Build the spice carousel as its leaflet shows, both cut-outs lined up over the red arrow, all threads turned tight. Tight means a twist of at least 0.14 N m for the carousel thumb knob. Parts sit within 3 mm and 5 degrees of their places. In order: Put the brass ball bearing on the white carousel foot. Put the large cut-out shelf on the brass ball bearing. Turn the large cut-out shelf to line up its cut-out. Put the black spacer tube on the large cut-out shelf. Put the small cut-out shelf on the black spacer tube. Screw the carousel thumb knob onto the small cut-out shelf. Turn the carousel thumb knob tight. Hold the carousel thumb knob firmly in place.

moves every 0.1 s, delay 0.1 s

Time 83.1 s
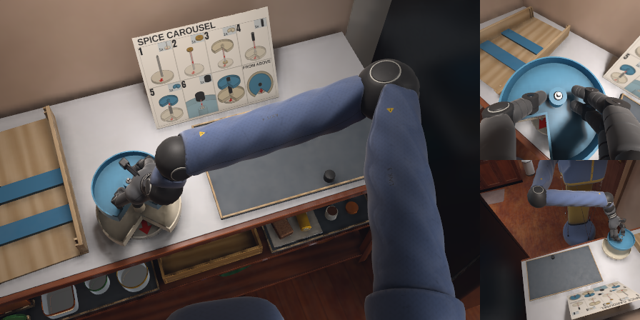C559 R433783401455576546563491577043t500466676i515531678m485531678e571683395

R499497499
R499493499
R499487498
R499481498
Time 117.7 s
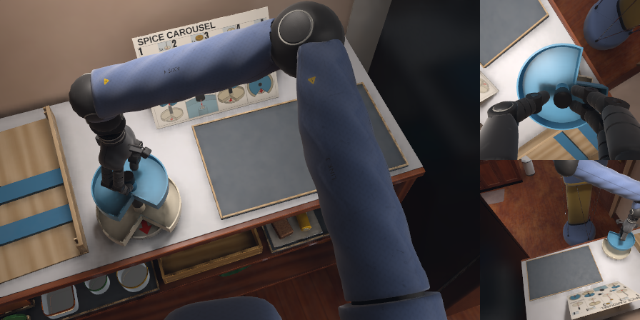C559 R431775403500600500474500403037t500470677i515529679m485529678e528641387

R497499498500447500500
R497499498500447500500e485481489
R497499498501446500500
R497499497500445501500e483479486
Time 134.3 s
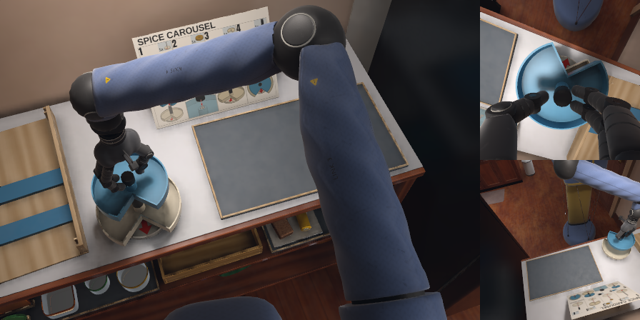C559 R431776403500600500430500428039t500468676i515530678m485530678e529642387

R498499499501448500500e487481491
R498499499500460500500
R499499499500480500500
hold
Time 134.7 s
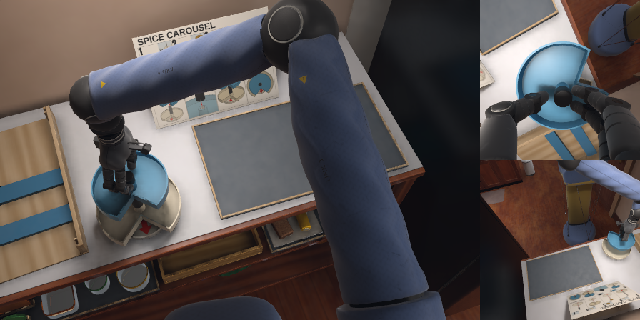C559 R431776404500600500487500401039t500468676i515530678m485530678e525635384

hold
hold
hold
R499498497500500500500t500504500i500495500m500495500
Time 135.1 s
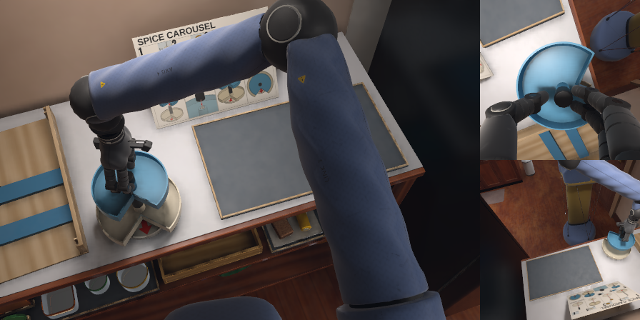C559 R431776404500600500488500401039t500468676i515530678m485530678e525635384

R499497496
Rt500504500i500495500
R500498498500502500500t500504500i500495500m500496500
R500499499500512500500t500504500i500495500m500496500
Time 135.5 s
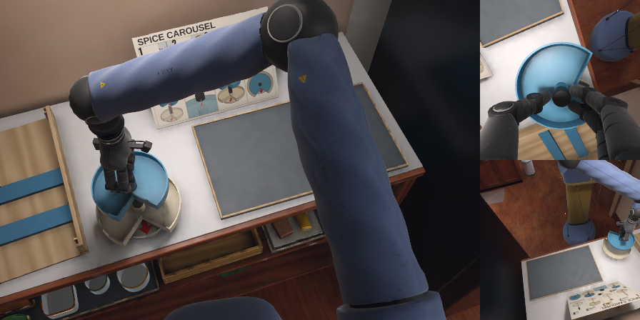C559 R431775403500600500488500401030t500473676i515525678m485526678e525635384

R500499499500525500500t500504500i500494499m500496500
R500499499500539500500t500504500i500500499m500495500e506518507
R500499499500548499500t500501499i500498499m500498499
R500499498500552499500t500505498i500494498m500494498
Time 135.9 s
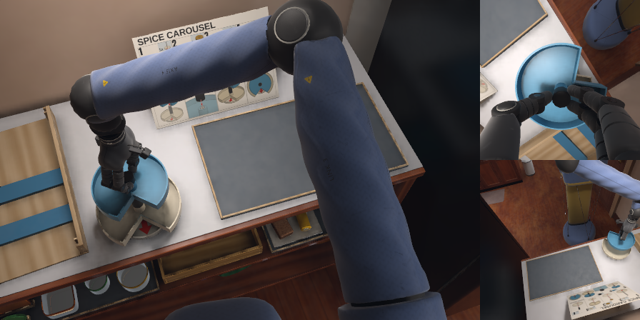C559 R431775403499600500449500414025t500476677i515523678m485523679e529641387

R500499498500552500500t500509497i500490498m500491497e509525509
R500499498500551500500t500510497m500491497
R500499498500551500500i500493498e505521506
R499499499500552500500i500495498m500489497
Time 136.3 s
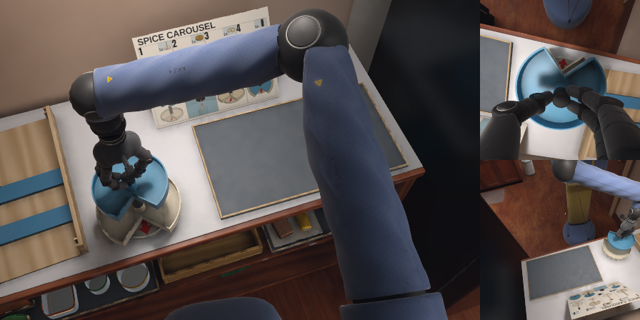C559 R432775402500600500407500463022t500477676i515519678m485524678e532648389

R499499500500552499500i500497499m500488496
R499499501500552499500i500499500m500487496e503520504
R499499501500552499500t500510497m500484495
R501499500500548499500t500508497m500482494
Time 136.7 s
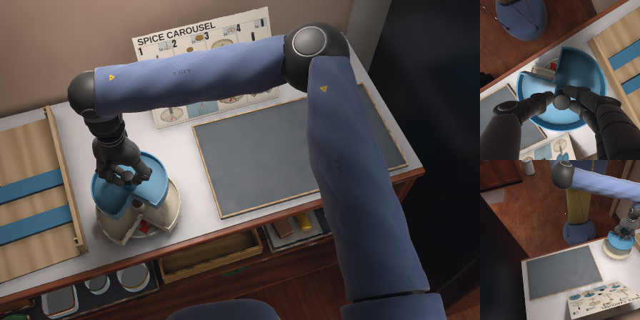C559 R431775401500600499406500535020t500479675i515515677m485527679e534657392

R502500501501530500500m500482495
Rt500506498i500503501m500484496
hold
R505499500500501499500m500480495
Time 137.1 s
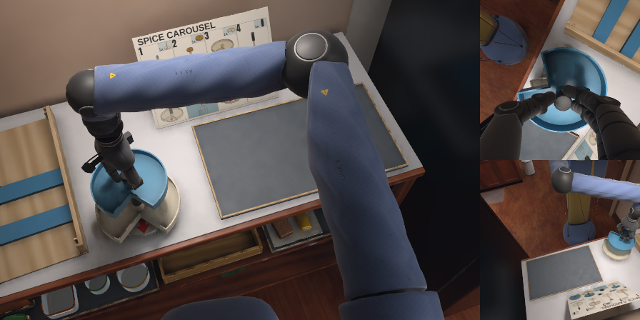C559 R430775401499600500431499572018t500482675i515514676m485530679e535661392

R504499500t500503499i500501500m500485496e497497499
R501499499t500501500i500499500m500495499e494493498
R498498498t500499500i500501500m500501500e492489497
R499492498t500497500i500502500m500502500e492479495
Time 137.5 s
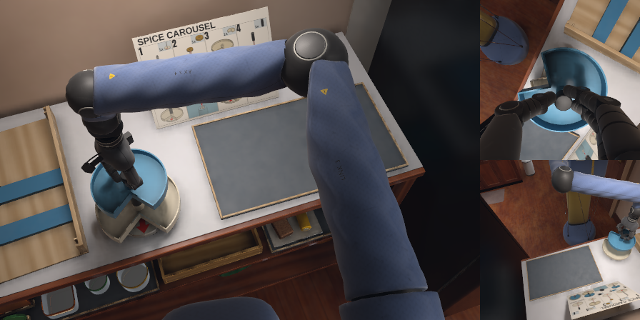C559 R430775401499600500431499572018t500482675i515514676m485530680e534660392

R500485497t500496500i500504500m500503500e493470493
R503474496t500495500i500506500m500503499e498463492
R505467492t500487501i500518501m500509499e505468494
R511461485t500487501m500505499e514474496
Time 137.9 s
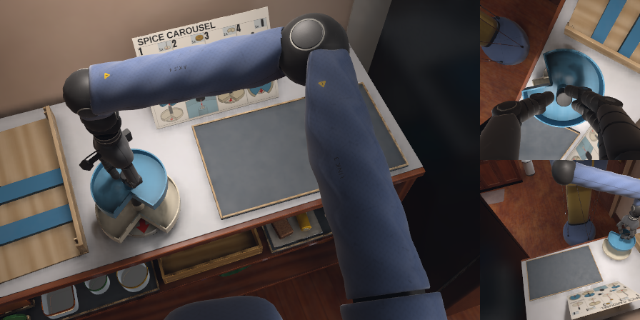C559 R431770400500600500431500573026t500477675i515518677m485534680e533648389

R518462477t500490501m500500499e522479498
R526468470e525468494
R530476466t500497500e525465492
R529485466i500501500e522476494
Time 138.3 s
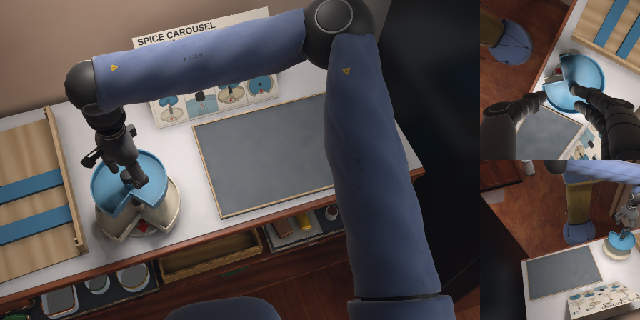C559 R439754390499600501431499573049t500464676i515535678m485537678e544631386

R524491470t500499500m500499500
R518496478
R511497486
R505498493
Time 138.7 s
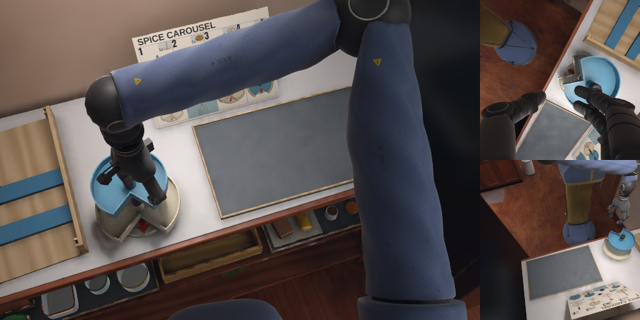C559 R449750379499600501431499573050t500463676i515535678m485536678e551628386

R501499496
hold
R499499498
hold
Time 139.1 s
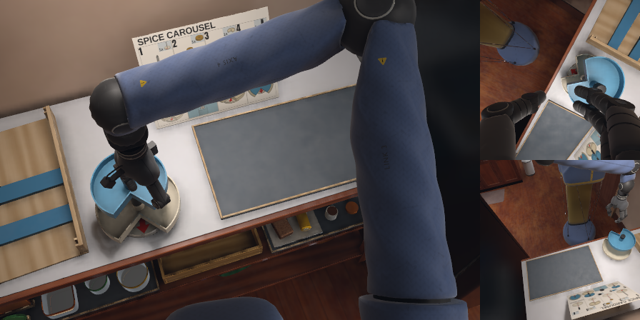C559 R450750378500600500431500573050t500463676i515535678m485536678e552628386

hold
hold
hold
hold
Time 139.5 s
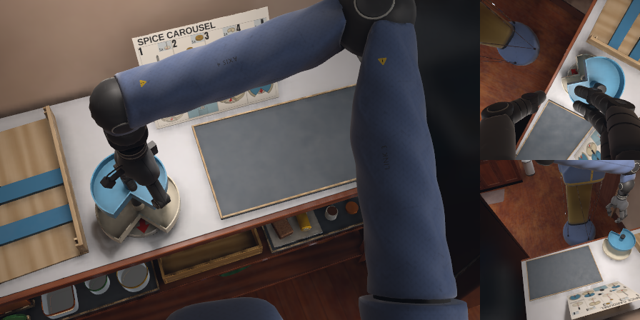C559 R450750378500600500431500573050t500463676i515535678m485536678e552628386

hold
hold
hold
hold
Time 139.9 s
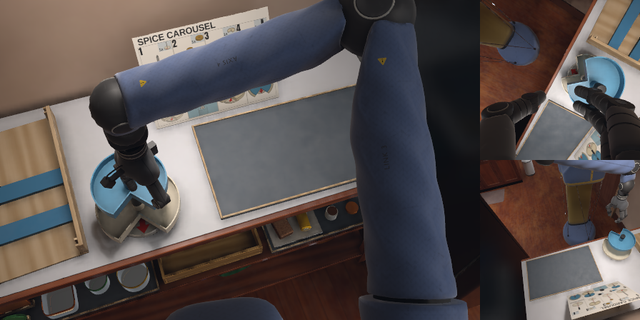C559 R450750378500600500431500573050t500463676i515535678m485536678e552628386

done
